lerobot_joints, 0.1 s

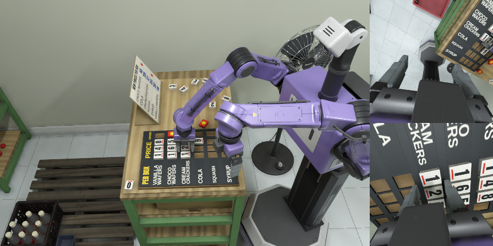R joints 132 -10 -7 95 30 -45 -69, 532 -241 68, 0 0 -100, 93 -36 0, 54. L joints 159 3 28 78 20 -102 58, 501 101 403, 0 0 -100, 0 -100 0, 94. Torso joints 786. Base. Camera 801 624 1262, -20 -63 -75, -93 35 -5
{"right_j1.pos": 131.8, "right_j2.pos": -9.6, "right_j3.pos": -6.9, "right_j4.pos": 94.9, "right_j5.pos": 30.3, "right_j6.pos": -44.7, "right_j7.pos": -69.4, "right_grip.pos": 57, "left_j1.pos": 159.3, "left_j2.pos": 2.6, "left_j3.pos": 27.9, "left_j4.pos": 77.9, "left_j5.pos": 20.1, "left_j6.pos": -102.2, "left_j7.pos": 58.4, "left_grip.pos": 100, "t1.pos": 786.4, "forward.pos": 0.0, "left.pos": 0.0, "turn_left.pos": 0.0}

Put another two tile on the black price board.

{"right_j1.pos": 137.0, "right_j2.pos": -4.5, "right_j3.pos": -10.7, "right_j4.pos": 102.3, "right_j5.pos": 29.0, "right_j6.pos": -42.9, "right_j7.pos": -72.6, "right_grip.pos": 57, "left_j1.pos": 159.2, "left_j2.pos": 2.5, "left_j3.pos": 27.9, "left_j4.pos": 77.8, "left_j5.pos": 20.1, "left_j6.pos": -102.3, "left_j7.pos": 58.5, "left_grip.pos": 100, "t1.pos": 786.3, "forward.pos": 0.0, "left.pos": 0.0, "turn_left.pos": 0.0}
